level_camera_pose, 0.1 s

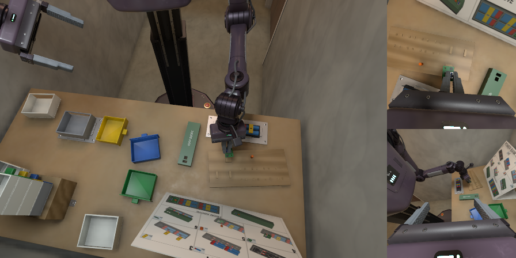R -304 357 379, 81 59 3, -10 19 -98, 110. L 86 722 231, 4 94 -33, -99 0 -12, 6. Base. Camera 806, -4 92 40, 100 5 0
R424589345581559503490519402110 L522681308504594467401500488006 B500500500

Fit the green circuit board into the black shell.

L520678319500595468400500497000
